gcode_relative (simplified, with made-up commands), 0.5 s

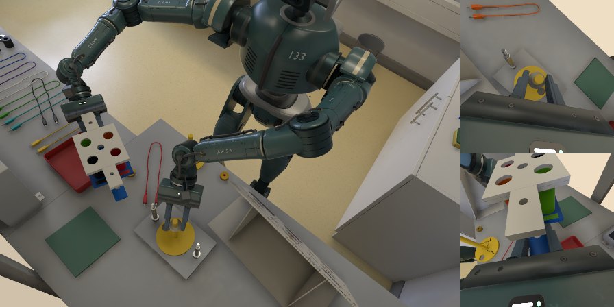R 551 -301 182, 39 77 -50, 89 -45 0, 32. L 604 26 135, 55 25 -80, 43 -90 2, 33. Base. Camera 816 209 941, -51 -20 -83, -54 83 14

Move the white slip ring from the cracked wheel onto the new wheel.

T1 G91 G1 X0.0 Y0.0 Z0.0 A0.0 B0.0 C0.0 S0.0
T2 G91 G1 X0.1 Y-1.1 Z-11.3 A-0.2 B0.1 C0.5 S25.1
